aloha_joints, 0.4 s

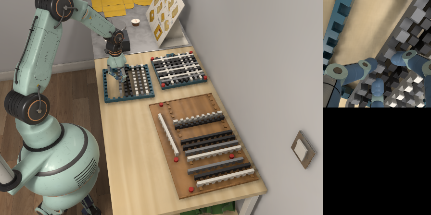R joints 91 37 104 11 39 39, -27 -502 56, 0 0 -100, -75 -66 0, 28, tips 0 -8 146, 24 15 147, -25 15 146. Torso joints 291. Base. Camera -852 399 1073, 37 -59 -72, -85 -53 0
[1.591, 0.651, 1.819, 0.190, 0.683, 0.685, 0.19, 0.000, -0.008, 0.146, 0.024, 0.015, 0.147, -0.025, 0.015, 0.146, 0.291, 0.000, 0.000, 0.000]

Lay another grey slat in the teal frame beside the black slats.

[1.575, 0.647, 1.859, 0.157, 0.604, 0.714, 0.09, 0.000, 0.000, 0.142, 0.020, 0.010, 0.145, -0.021, 0.010, 0.145, 0.291, 0.000, 0.000, 0.000]
